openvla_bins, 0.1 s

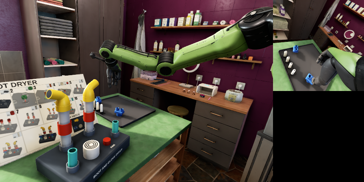R -140 -39 855, -8 96 28, 24 -25 94, 51, tips 15 14 124, 24 79 125, 6 80 125, -10 41 66. Base. Camera 431, 7 -95 -30

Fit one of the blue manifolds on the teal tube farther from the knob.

132 141 134 127 141 131 137 128 128 128 128 128 128 128 128 128 128 128 128 128 128 128
